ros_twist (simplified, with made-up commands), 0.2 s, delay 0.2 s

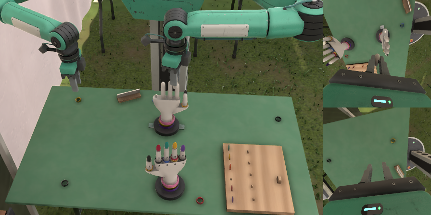R 434 -260 178, -1 1 -100, -100 -8 1, 31. L 467 97 276, 1 1 -100, -98 21 0, 13. Base. Camera 1388 207 1094, -69 -12 -71, -16 99 -1

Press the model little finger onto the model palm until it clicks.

right_twist: {linear: {x: 0.000, y: -0.002, z: 0.000}, angular: {x: 0.00, y: 0.00, z: 0.00}}
right_gripper: {position: 0.031}
left_twist: {linear: {x: -0.059, y: -0.121, z: -0.005}, angular: {x: 0.01, y: 0.02, z: 0.49}}
left_gripper: {position: 0.000}
cmd_vel: {linear: {x: 0.000, y: 0.000}, angular: {z: 0.00}}
